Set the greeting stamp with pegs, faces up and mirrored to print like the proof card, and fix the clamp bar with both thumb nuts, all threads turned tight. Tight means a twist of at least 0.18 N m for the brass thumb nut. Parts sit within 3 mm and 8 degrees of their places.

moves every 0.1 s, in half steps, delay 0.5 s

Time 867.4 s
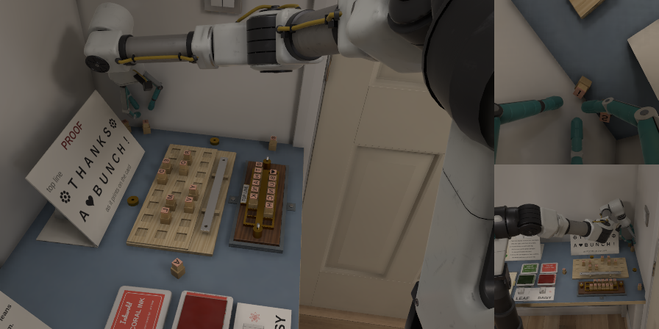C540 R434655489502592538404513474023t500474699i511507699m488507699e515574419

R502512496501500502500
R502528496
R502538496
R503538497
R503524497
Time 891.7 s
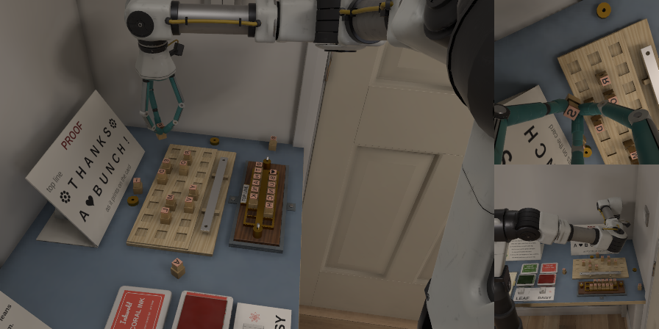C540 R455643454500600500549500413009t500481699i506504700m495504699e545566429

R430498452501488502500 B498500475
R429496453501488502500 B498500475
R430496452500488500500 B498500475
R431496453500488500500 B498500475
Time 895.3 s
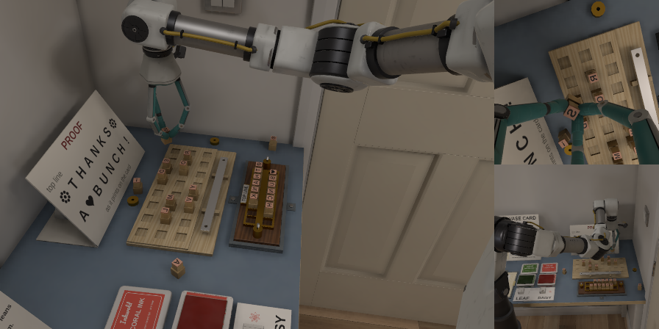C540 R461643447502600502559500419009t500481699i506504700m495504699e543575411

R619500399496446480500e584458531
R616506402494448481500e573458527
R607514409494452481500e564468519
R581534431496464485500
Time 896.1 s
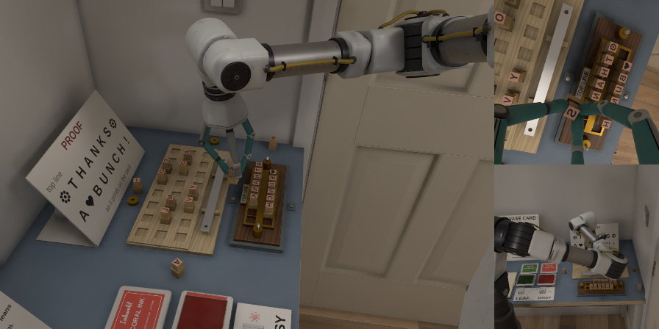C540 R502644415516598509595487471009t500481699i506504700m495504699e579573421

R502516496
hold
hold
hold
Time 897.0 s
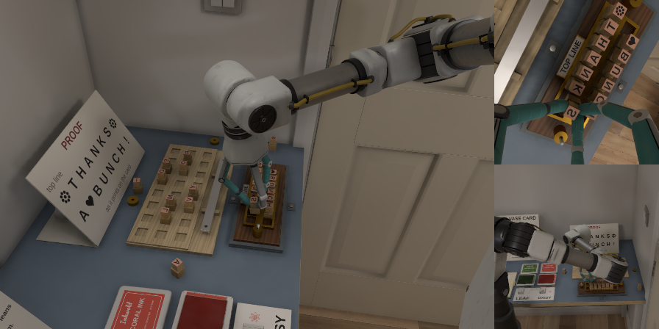C540 R511656407521597509597481484009t500481699i506504700m495504699e585574421

R500504497
R499502496500500503500
R499500496498500504500
R502498499492500509500
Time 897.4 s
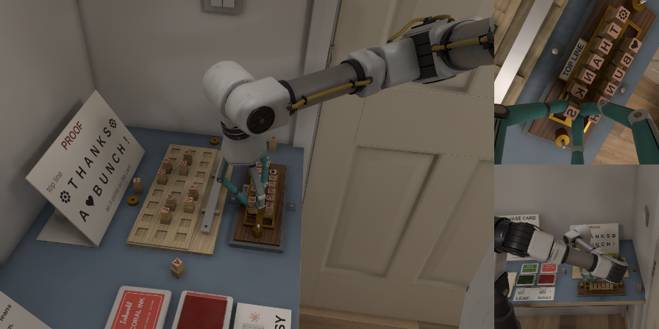C540 R510657408520598510597482485009t500481699i506504700m495504699e584574421

R506500500490500513500
R507500502492500512500
Rt500502500i499498500m499498500
Ri499497500m498497500
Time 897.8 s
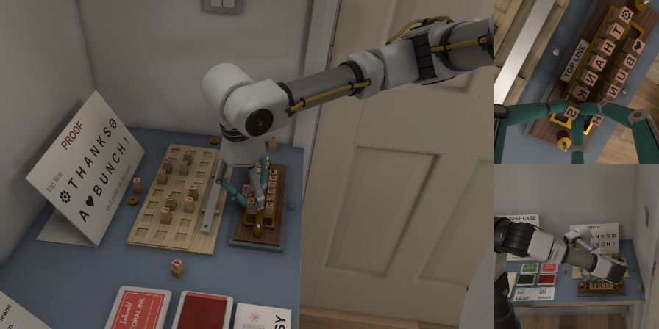C540 R510658408519598509597482485009t500481699i506504700m495504699e585575421

Rt500504501i498496500m498496500
Rt500507500i497495499m498494500
Rt500509499i497494499m499493500
Rt500511496i497493498m501493499
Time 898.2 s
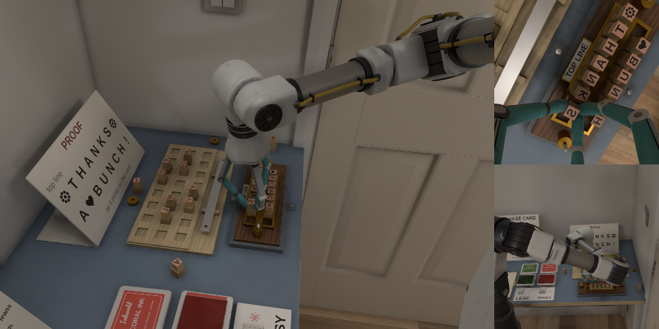C540 R510658408513599505598487486009t500481699i506504699m495504699e589573421

hold
R502500496
Rt500504498i501499499m503499498
R500500497t500505497i501498498m504499497
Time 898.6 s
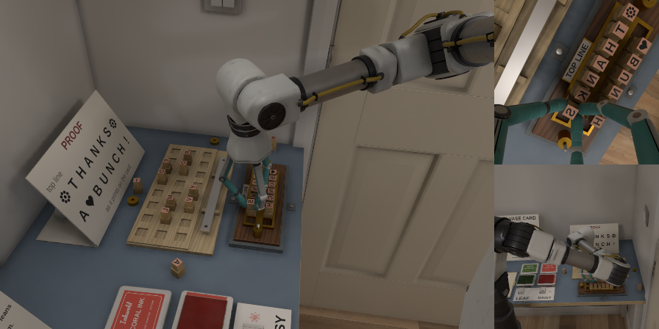C540 R510658408512599505598488486011t500480701i506504700m493504700e590572421

Rt500507496m505499497
Rt500509496i499496498m504497497
Rt500510497i498494499m503494498
R503498497495500504500t500510498i496492499m501491499
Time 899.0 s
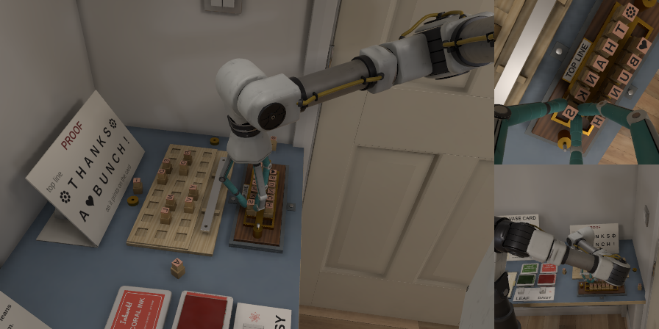C540 R510659408513599505598488486010t500480700i505504700m493504700e590572421

R506500500492500509500
R508502504490500513500
R507506502t500502501i498497500m500497500
R504508502t500503502i498496500m500496501
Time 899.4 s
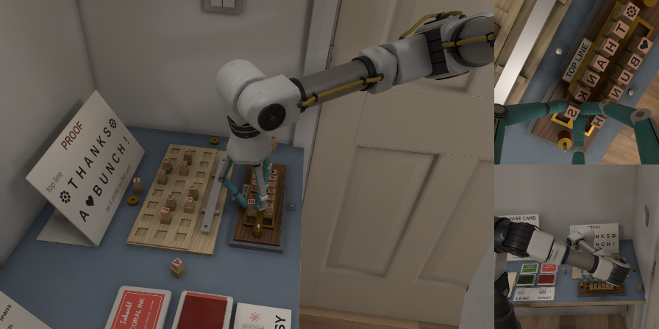C540 R510659408513599505598488486010t500482698i507505699m496506699e590572421

Rt500505501i497495499m500495500
Rt500508499m501494499
R500500497t500509497i497493497m501493498
Rt500511495m502492497
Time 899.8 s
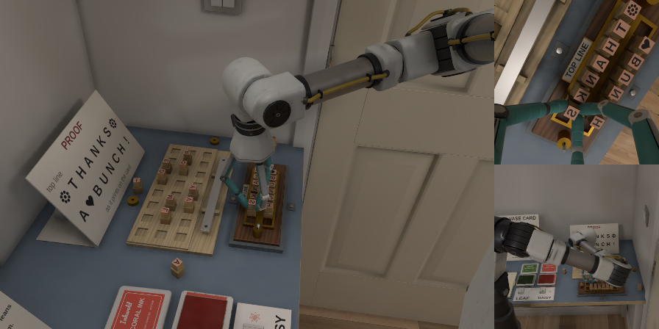C540 R510659409508600501599492486010t500481699i506504700m494505699e593571422

hold
Rt500486500i507504501m493504501
Rt500483501i511506501m489507501
Rt500481502i514508502m486509502
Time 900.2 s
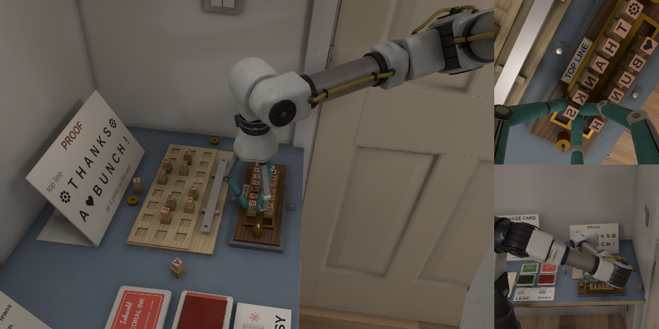C540 R511660409506600500599494486010t500480701i506504700m494504700e595570422

Rt500494501i506504501m494504501
Rt500505499i498498499m503498499
Rt500510499i494496499m506495499
Rt500508499m505496499
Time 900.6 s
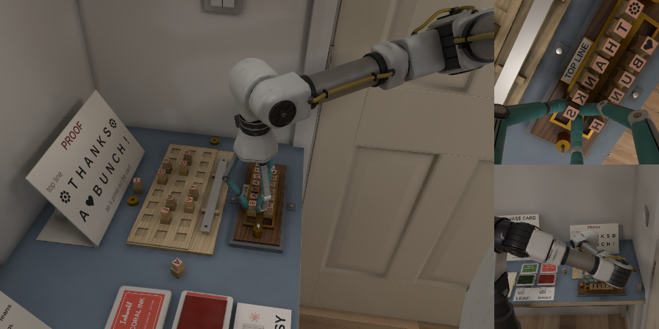C540 R511660409506600500599494486011t500479700i506504699m494504699e595570422

Rt500504499
Rt500502499
hold
Rm501500500
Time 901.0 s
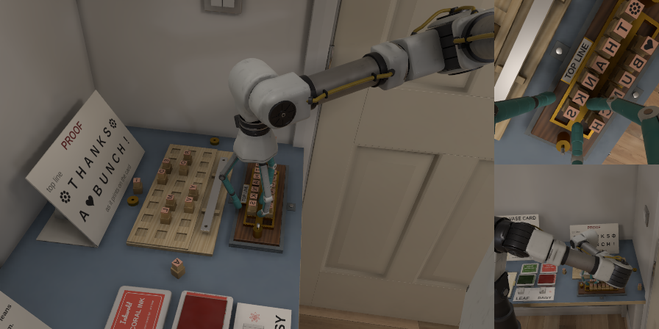C540 R511660409506600500599494486034t500467701i515509700m485510700e595570422

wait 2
R500478497
R498456494
R481436477501508502500
R461434454501516502500
R434452425501528502500
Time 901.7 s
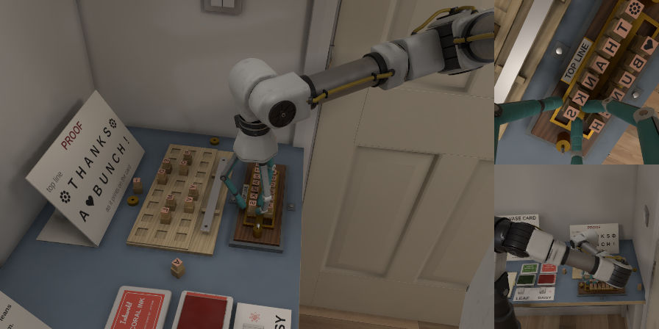C540 R511660409506600500599494486023t500473699i512507700m489507700e595570422

R415476406503536503500
R405492394501540504500
R403498391501540504500
R401498390501540504500
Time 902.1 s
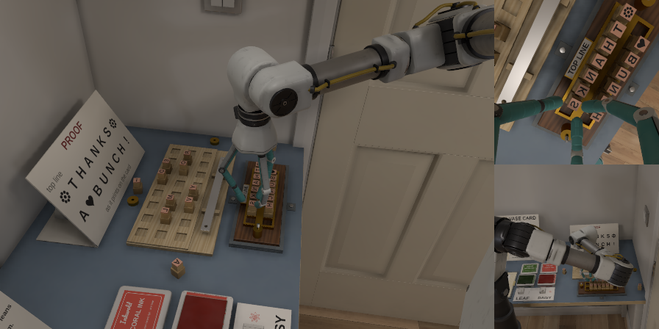C540 R509653407506600500599494484023t500473699i512507700m489507700e595568423

R404500393502540506500
R418516410502534506500
R438534430501526504500
R465546459500516503500
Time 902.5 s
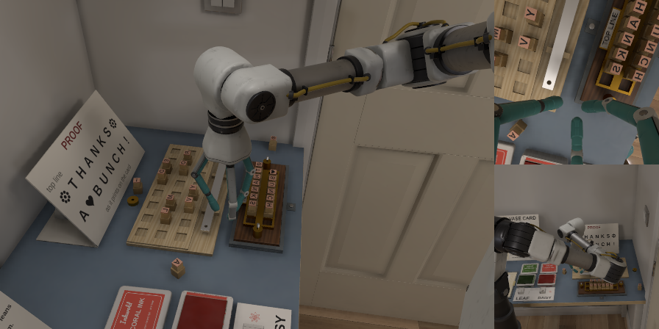C540 R494649391504600500593496463023t500473699i512507700m489507700e581576420

R486546480
R498530494
R503514497
hold
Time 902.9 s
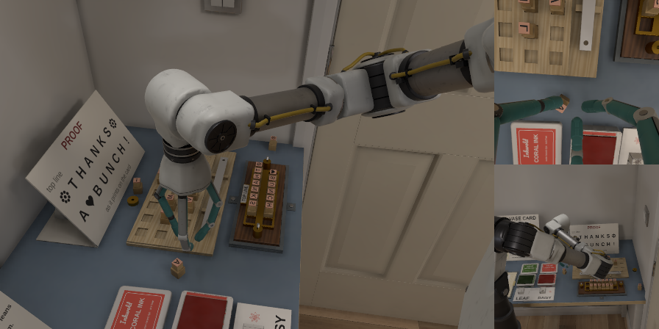C540 R478651374501600500582499443023t500473699i512507700m489507700e562587410

hold
hold
hold
hold
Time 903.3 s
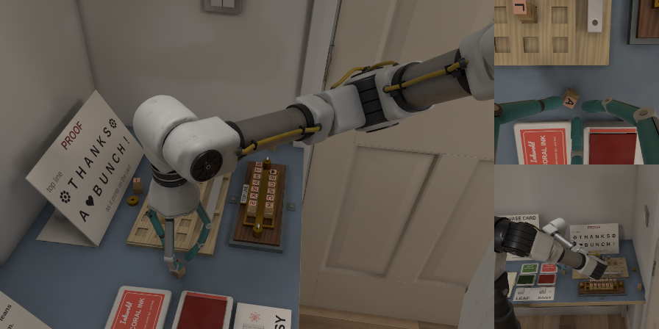C540 R475658371500600500579500439023t500473699i512507700m489507700e559591406

R499496498
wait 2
R500510500
R500524500
R502534499503500500500
R500532497
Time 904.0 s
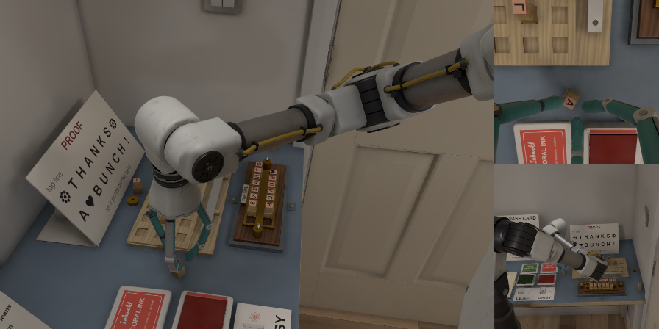C540 R475658371500600500579500439023t500473699i512507700m489507700e559591406

R502522496
R500510497500500500500
hold
hold
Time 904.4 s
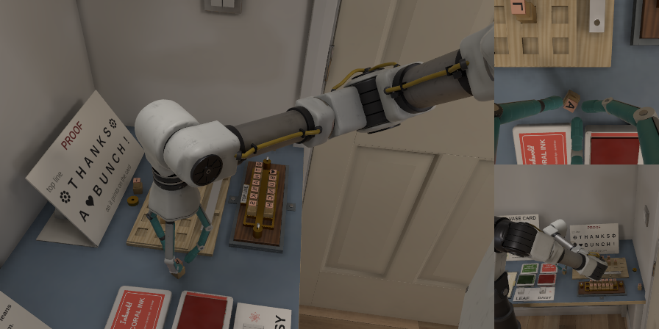C540 R474661371500600500579500439023t500473699i512507700m489507700e559592405

hold
Rt500509500i494496500m506496500
hold
hold
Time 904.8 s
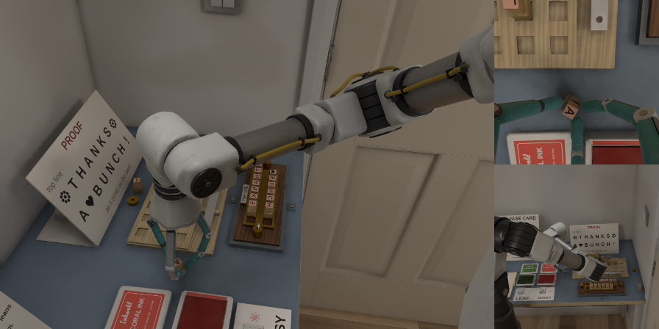C540 R474664371500600500579500439023t500473699i512507700m489507700e559593404

Rt500505500i496498499m503498499
Rt500507499i495496497m503497498
Rt500509499i493495497m504496498
Rt500511497i493493496m504494497
Rt500512496i494491496m505493497
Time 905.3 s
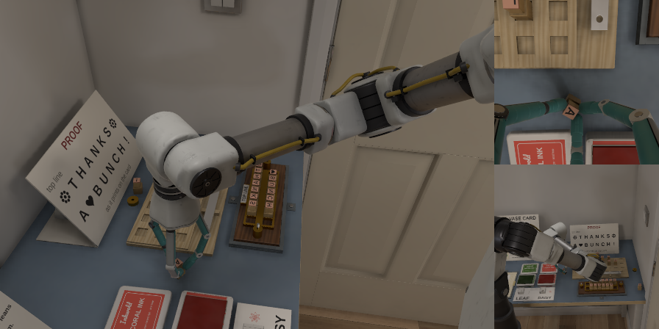C540 R474664371500600500579500439013t500479700i508505700m493505700e559593404

Rt500512495i494490496m505491497
hold
hold
hold
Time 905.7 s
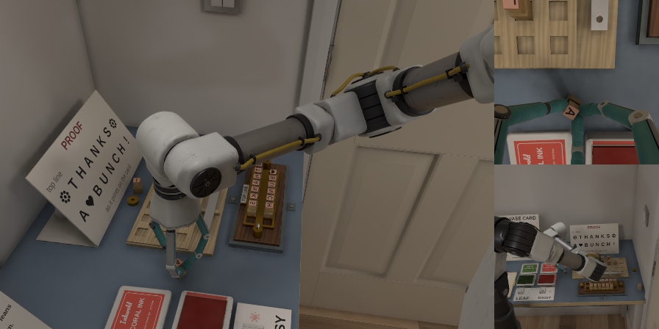C540 R474664371500600500579500439010t500481701i505505700m494505700e559593404

R500474497
R500448497
R502414499500502500500
R507400505500510500500
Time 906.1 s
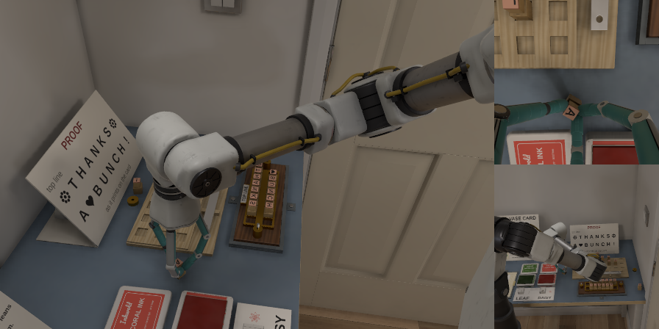C540 R474665371500600500579500439009t500481699i505504699m494504699e559593404

R523406533498536501500e526480525
R544428565497568503500e562470539
R565458592495596504500e595462550
R575480607494610502500
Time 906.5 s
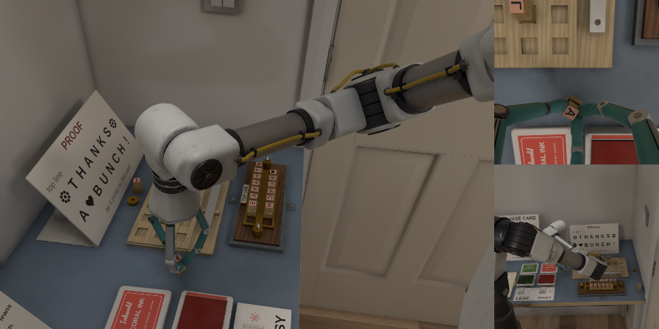C540 R474659371500600500579500439009t500481699i505504699m494504699e559592405

R576494611491616502500
R576496611491618502500
R576498611490618501500
R576498611490618501500
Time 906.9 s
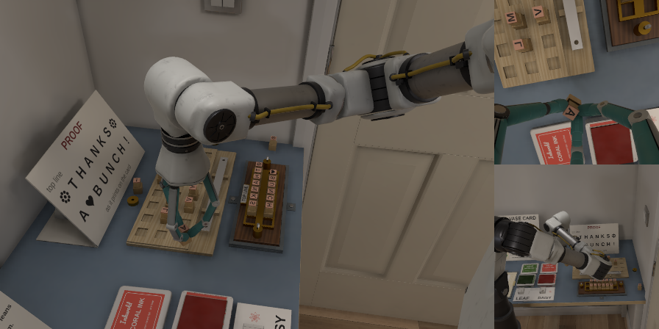C540 R481644380498600499554501416009t500481699i505504699m494504699e567586412

R576498614489618499500
R576496614489618499500e596460502
R576496611487618498500e588462499
R576498611486618496500e580460498
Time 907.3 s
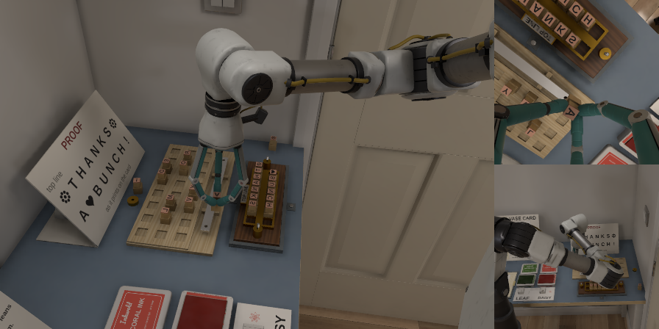C540 R492643398495600496495496400009t500481699i505504699m494504699e583582416

R575502610486616496500e568454500
R569508604486608496500e557458499
R554530580489584496500
R538550551492556496500
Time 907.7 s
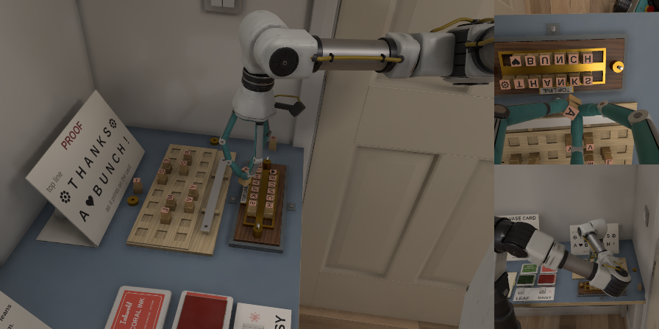C540 R507643421491599493424489436009t500481699i505504699m494504699e605573418

R518560524496530498500
R506554508
R502534499
R502516496
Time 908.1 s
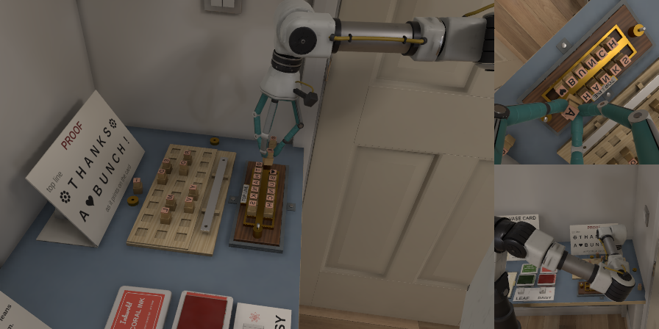C540 R518645437488599491401488491009t500481699i505504699m494504699e614567418

hold
hold
hold
R500500494500500503500
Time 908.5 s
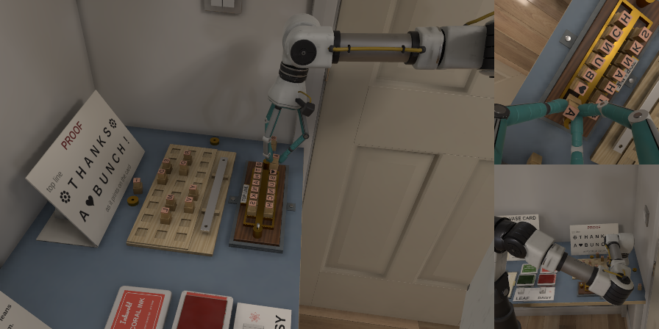C540 R521655443488599490401489510009t500481699i505504699m494504699e615570416

R499502490501500504500
R501504492
R500504494
R500504497
R500504497
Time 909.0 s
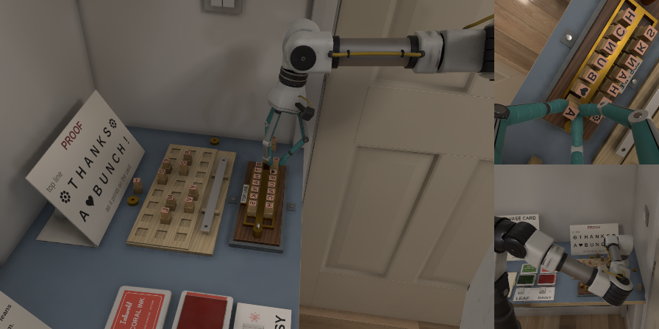C540 R521656442488599491401489510009t500481699i505504699m494504699e615570416

R502502499
R503500500502500496500
R499500496506500492500
R494500492511500485500
